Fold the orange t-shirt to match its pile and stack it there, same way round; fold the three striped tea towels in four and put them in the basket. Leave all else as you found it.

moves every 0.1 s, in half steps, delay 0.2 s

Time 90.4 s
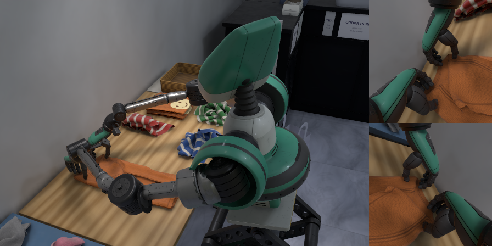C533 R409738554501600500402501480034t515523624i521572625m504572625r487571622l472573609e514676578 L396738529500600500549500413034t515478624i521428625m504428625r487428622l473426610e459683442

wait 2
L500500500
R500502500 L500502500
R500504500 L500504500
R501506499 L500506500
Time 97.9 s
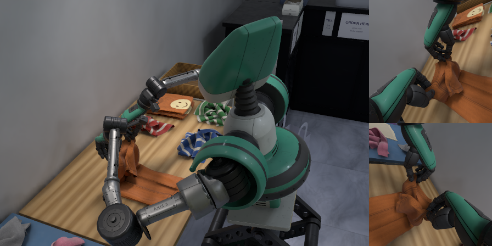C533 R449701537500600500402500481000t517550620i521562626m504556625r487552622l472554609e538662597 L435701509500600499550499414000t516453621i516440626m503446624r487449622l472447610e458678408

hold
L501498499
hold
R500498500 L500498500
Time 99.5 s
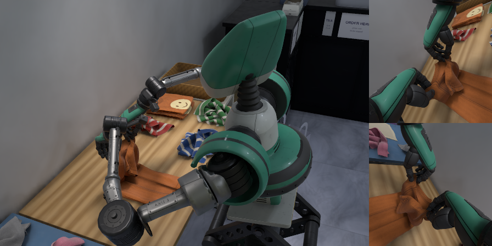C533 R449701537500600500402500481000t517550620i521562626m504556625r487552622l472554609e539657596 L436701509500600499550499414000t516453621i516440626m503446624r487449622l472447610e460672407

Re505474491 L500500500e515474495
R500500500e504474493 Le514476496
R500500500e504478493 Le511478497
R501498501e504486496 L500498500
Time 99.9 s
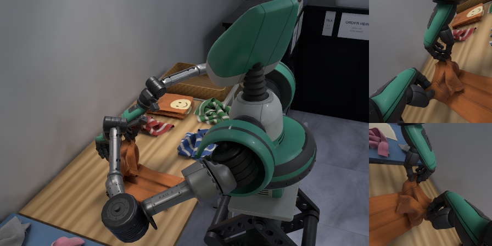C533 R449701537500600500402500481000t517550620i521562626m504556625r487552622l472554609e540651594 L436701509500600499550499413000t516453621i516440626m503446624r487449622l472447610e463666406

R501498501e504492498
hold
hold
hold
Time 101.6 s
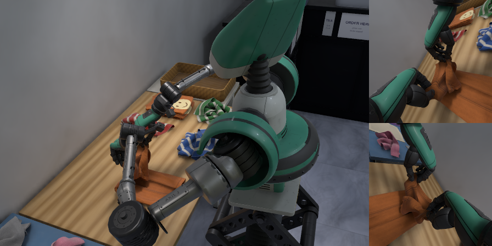C533 R464705530500600500402500480000t517550620i521562626m504556625r487552622l472554609e549651596 L451705502499600501550501414000t516453621i516440626m503446624r487449622l472447610e469666395

R534532483 L537532482500498497500
R533536484e510510501 L533534484
R532536486e510510501 L532536486500500500500
R530536487e510514498 L530536487
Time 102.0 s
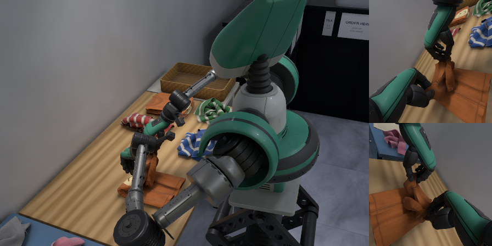C533 R472712527500600500402500480000t517550620i521562626m504556625r487552622l472554609e552653596 L459712498500600501551500414000t516453621i516440626m503446624r487449622l472447610e473669391

R529534486e508516497 L529536486
R525534487e508518497 L526534486
R523534489e505514497 L523534489
R522532490 L522532490
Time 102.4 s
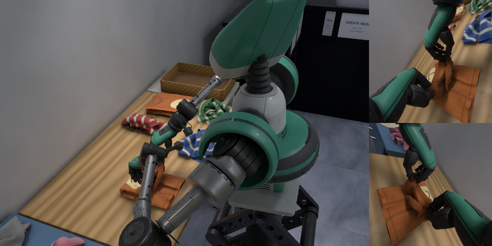C533 R478720524500600500402500480000t517550620i521562626m504556625r487552622l472554609e554657596 L465720495500600501551501414000t516453621i516440626m503446624r487449622l472447610e476672388

R519530490 L521530492
R518528492 L518526492
R515524492 L515524492500498500500
R514520494 L514520494
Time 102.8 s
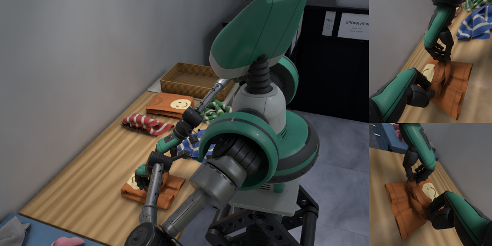C533 R482727522500600500402500480000t517550620i521562626m504556625r487552622l472554609e555660596 L470727493500600501551501414000t516453621i516440626m503446624r487449622l472447610e479674386

R512518495 L512518495
R510514495 L510514495
R508512497 L507512495e500496497
R508508497 L507508495
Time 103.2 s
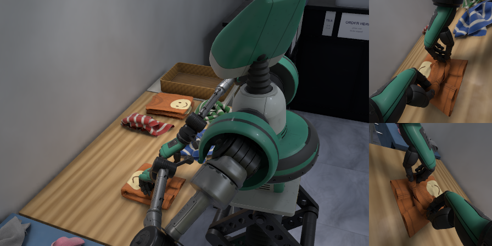C533 R485730521500600500402500480000t517550620i521562626m504556625r487552622l472554609e556662595 L472731492500600501551501414000t516453621i516440626m503446624r487449622l472447610e481675385

R505504497 L505504497
R504502498 L504502498
hold
R500500500
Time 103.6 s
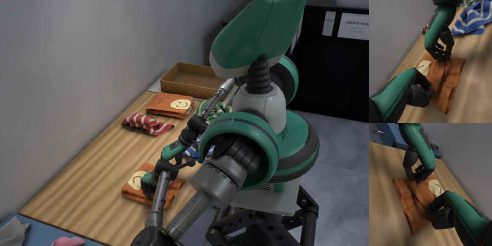C533 R486732520500600500402500480000t517550620i521562626m504556625r487552622l472554609e556662595 L473732491500600501551501414000t516453621i516440626m503446624r487449622l472447610e481675385

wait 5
R501500499 L501500499
R504502498 L504502496
R507504498 L508502494
R508504500 L511504491
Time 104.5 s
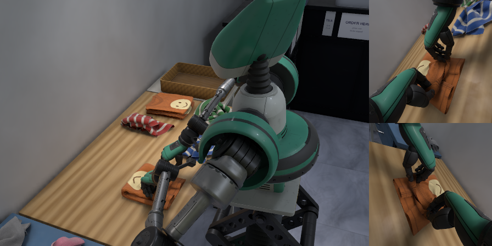C533 R486732520500600500402500480000t517550620i521562626m504556625r487552622l472554609e556663595 L474732491500600501551501414000t516453621i516440626m503446624r487449622l472447610e481675385

R508504500 L511504491
R507506498 L511504491
R507506498 L509504492
R506504500 L509504492
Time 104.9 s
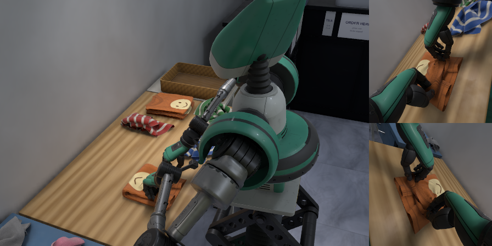C533 R488733520500600500402500480000t517550620i521562626m504556625r487552622l472554609e557663595 L476733489500600501551501414000t516453621i516440626m503446624r487449622l472447610e482675383

R506502500 L508502494
hold
R503502500 L501500499
hold
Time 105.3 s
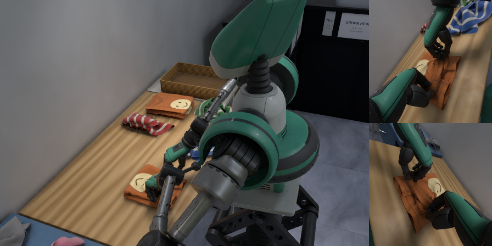C533 R489734519500600500402500480000t517550620i521562626m504556625r487552622l472554609e558663595 L478734488500600501551501414000t516453621i516440626m503446624r487449622l472447610e483675382

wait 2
Lt503476487
Lt502484492i504518493m501504498r500497500l500497500
Lt500502500i504506497m500495500r500492500l500492500
L501500499t498518503i503495499m500489500r500486500l500489500
Lt496521504i501493500m500487502r500491499l500488500
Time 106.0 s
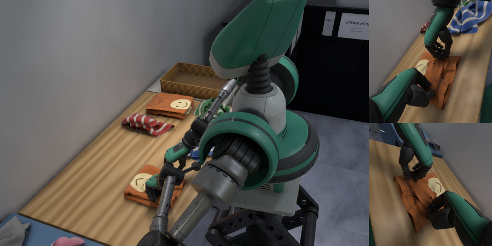C533 R489734519500600500402500480000t517550620i521562626m504556625r487552622l472554609e558663595 L478734488500600501551501414000t518453621i519440626m504446624r487448622l472446610e483675382

Lt496521503i501491500m500489501r500491500l500491500
Lt499509502i501496501m500496501
Lt500502500
Lt501498500i500501500m500501500
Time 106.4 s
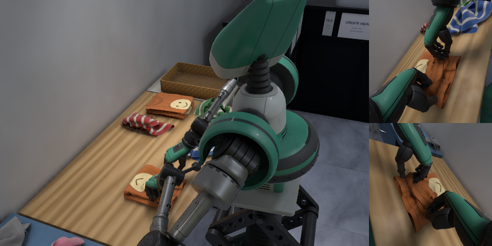C533 R489734519500600500402500481000t517550620i521562626m504556625r487552622l472554609e558663595 L478734488500600501551501414025t514474624i521433625m504433625r487435621l472432610e483675382

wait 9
L500502500
hold
hold
hold
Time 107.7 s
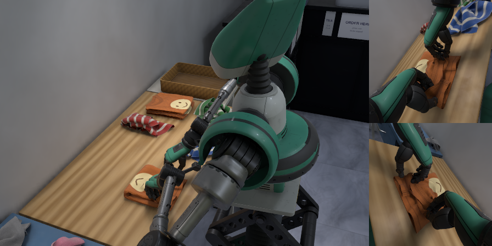C533 R489734519500600500402500480000t517550620i521562626m504556625r487552622l472554609e558663595 L478734488500600501551501414024t515473624i521434625m504434625r487433622l472431610e483675382

L499494501
L499490501
L499484501
L499480499
L497480500
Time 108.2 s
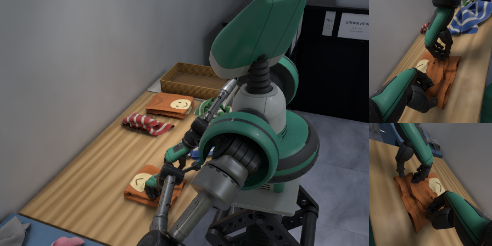C533 R489734519500600500402500480000t517550620i521562626m504556625r487552622l472554609e558663595 L478733488500600501551501414024t515473624i521434625m504434625r487433622l472431610e483674382

L499484501
L499488501
L500490500
L500494500
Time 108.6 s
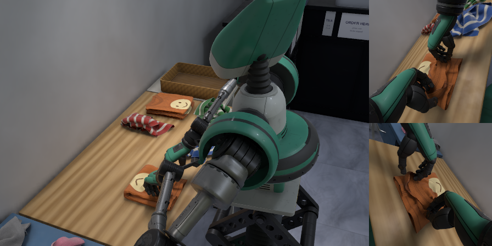C533 R489734519500600500402500480000t517550620i521562626m504556625r487552622l472554609e558663595 L477729488500600501551501414024t515473624i521434625m504434625r487433622l472431610e482673382

hold
hold
L493500505498500496500
L486498509497500492500
